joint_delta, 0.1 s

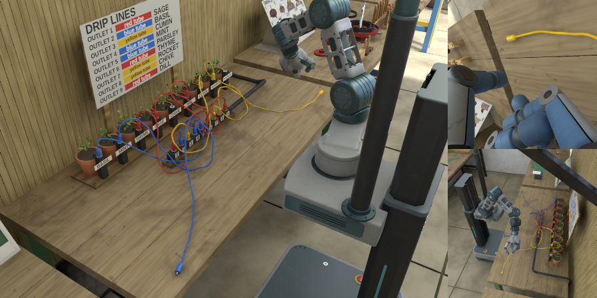R joints 79 -61 24 111 40 22 -73, 422 -489 145, 4 -64 -76, 86 41 -30, 16, tips 0 -41 157, -17 0 122, 0 -5 145, 23 0 94. Torso joints 552. Base. Camera -217 1057 916, 45 -68 -58, -84 -54 -1

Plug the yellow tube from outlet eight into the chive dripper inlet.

R484579578422523518479498i494500490m500497498r501500505 B500500500
